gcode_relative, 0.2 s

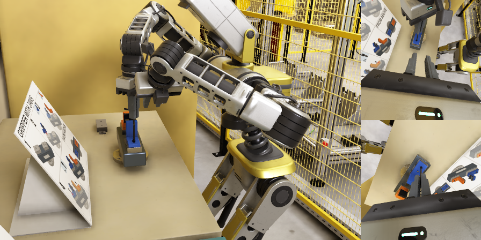R 397 61 188, 0 0 -100, 69 72 0, 4. L 377 209 272, 0 -70 -71, -100 0 0, 22. Base. Camera 607 1196 611, -28 -89 -36, -96 29 3

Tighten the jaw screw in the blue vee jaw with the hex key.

T1 G91 G1 X-0.3 Y-0.3 Z0.1 A0.0 B0.1 C24.6 S0.0
